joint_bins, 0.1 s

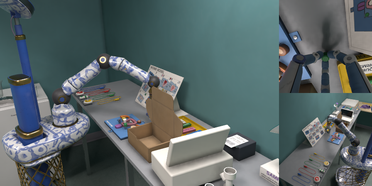R joints 24 51 -34 76 30 62 -1, 467 -392 915, 1 0 -100, 48 -88 1, 13, tips 0 -14 146, 12 7 146, -14 7 147. Torso joints 540. Base. Camera -632 -1475 1657, 63 70 -34, 73 -68 -5

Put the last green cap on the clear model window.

125 119 126 135 125 130 128 0 128 128 128 128 128 128 128 128 128 128 128 128 128
